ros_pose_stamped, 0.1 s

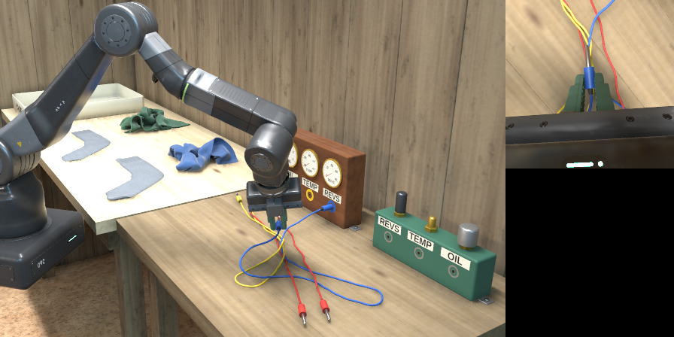R 689 61 946, 0 46 -89, 97 21 11, 13. Base. Camera 923 -1043 1474, -24 91 -34, 97 26 0
pose: {position: {x: 0.6887, y: 0.0610, z: 0.9460}, orientation: {x: -0.599, y: -0.765, z: -0.186, w: 0.145}}
gripper: {position: 0.0125}
base: {forward: 0.0000, left: 0.0000, turn_left: 0.000}

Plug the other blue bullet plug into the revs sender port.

pose: {position: {x: 0.7331, y: 0.0646, z: 0.9460}, orientation: {x: -0.661, y: -0.711, z: -0.208, w: 0.121}}
gripper: {position: 0.0002}
base: {forward: 0.0001, left: 0.0001, turn_left: 0.000}
